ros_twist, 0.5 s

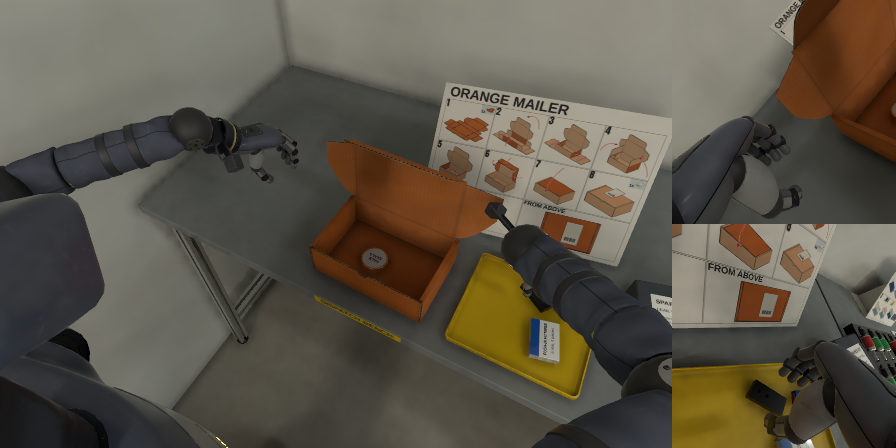R 665 -285 914, -1 0 -100, 79 -61 0, 48, tips 15 15 124, 21 79 125, 4 79 125, -12 80 122, -27 81 109. L 608 265 1027, 16 -7 -98, -91 37 -18, 40, tips 15 -20 124, 21 -75 125, 4 -74 125, -13 -75 122, -27 -77 110. Base. Camera 111 -223 1675, 51 37 -78, 51 -86 -7

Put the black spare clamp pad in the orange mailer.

right_twist: {linear: {x: 0.001, y: -0.002, z: -0.060}, angular: {x: 0.01, y: 0.00, z: -0.01}}
right_gripper: {position: 0.049}
right_thumb: {thumb_x: 0.000, thumb_y: 0.000, thumb_z: 0.000}
right_index: {index_x: 0.000, index_y: 0.000, index_z: 0.000}
right_middle: {middle_x: 0.000, middle_y: 0.000, middle_z: 0.000}
right_ring: {ring_x: 0.000, ring_y: 0.000, ring_z: 0.000}
right_little: {little_x: 0.000, little_y: 0.000, little_z: 0.000}
left_twist: {linear: {x: 0.000, y: 0.000, z: 0.000}, angular: {x: 0.00, y: 0.00, z: 0.00}}
left_gripper: {position: 0.040}
left_thumb: {thumb_x: 0.000, thumb_y: 0.000, thumb_z: 0.000}
left_index: {index_x: 0.000, index_y: 0.000, index_z: 0.000}
left_middle: {middle_x: 0.000, middle_y: 0.000, middle_z: 0.000}
left_ring: {ring_x: 0.000, ring_y: 0.000, ring_z: 0.000}
left_little: {little_x: 0.000, little_y: 0.000, little_z: 0.000}
cmd_vel: {linear: {x: 0.000, y: 0.000}, angular: {z: 0.000}}
